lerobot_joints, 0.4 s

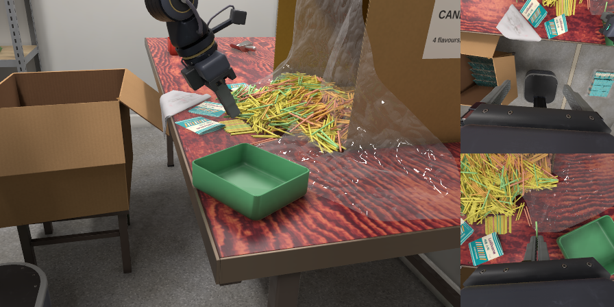R joints -7 61 -9 73 -25 19 12, 692 -156 91, 49 7 -87, 15 -99 0, 3. L joints -23 31 0 84 -19 74 30, 482 88 312, 0 0 -100, 0 -100 0, 110. Torso joints 516. Camera 510 -852 327, 23 88 -41, 97 -24 3
{"right_j1.pos": -6.5, "right_j2.pos": 60.8, "right_j3.pos": -8.8, "right_j4.pos": 73.1, "right_j5.pos": -24.9, "right_j6.pos": 18.7, "right_j7.pos": 11.8, "right_grip.pos": 3, "left_j1.pos": -22.9, "left_j2.pos": 30.9, "left_j3.pos": 0.2, "left_j4.pos": 84.3, "left_j5.pos": -19.3, "left_j6.pos": 73.9, "left_j7.pos": 30.0, "left_grip.pos": 100, "t1.pos": 516.3}

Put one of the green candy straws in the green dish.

{"right_j1.pos": 6.2, "right_j2.pos": 56.1, "right_j3.pos": -1.7, "right_j4.pos": 74.0, "right_j5.pos": -25.1, "right_j6.pos": 20.1, "right_j7.pos": 0.5, "right_grip.pos": 0, "left_j1.pos": -22.9, "left_j2.pos": 30.9, "left_j3.pos": 0.2, "left_j4.pos": 84.2, "left_j5.pos": -19.3, "left_j6.pos": 73.9, "left_j7.pos": 30.0, "left_grip.pos": 100, "t1.pos": 516.2}
